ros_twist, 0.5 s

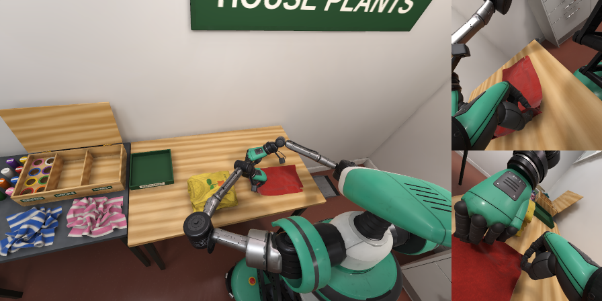R 549 118 57, 2 19 -98, 5 98 19, 0, tips 15 41 123, 18 51 124, 7 45 63, -10 43 56, -22 42 51. L 427 116 48, 1 0 -100, -5 100 0, 0, tips 16 -40 123, 16 -55 123, 7 -45 63, -10 -43 56, -22 -42 51. Base. Camera -32 499 971, 60 -24 -76, -26 -96 10

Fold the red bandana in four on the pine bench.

right_twist: {linear: {x: -0.001, y: -0.007, z: 0.038}, angular: {x: -0.07, y: -0.01, z: 0.00}}
right_gripper: {position: 0.000}
right_thumb: {thumb_x: 0.000, thumb_y: 0.000, thumb_z: 0.000}
right_index: {index_x: 0.000, index_y: 0.000, index_z: 0.000}
right_middle: {middle_x: 0.000, middle_y: 0.000, middle_z: 0.000}
right_ring: {ring_x: 0.000, ring_y: 0.000, ring_z: 0.000}
right_little: {little_x: 0.000, little_y: 0.000, little_z: 0.000}
left_twist: {linear: {x: -0.003, y: -0.006, z: 0.047}, angular: {x: 0.00, y: 0.00, z: 0.00}}
left_gripper: {position: 0.000}
left_thumb: {thumb_x: 0.000, thumb_y: 0.000, thumb_z: 0.000}
left_index: {index_x: 0.000, index_y: 0.000, index_z: 0.000}
left_middle: {middle_x: 0.000, middle_y: 0.000, middle_z: 0.000}
left_ring: {ring_x: 0.000, ring_y: 0.000, ring_z: 0.000}
left_little: {little_x: 0.000, little_y: 0.000, little_z: 0.000}
cmd_vel: {linear: {x: 0.000, y: 0.000}, angular: {z: 0.000}}
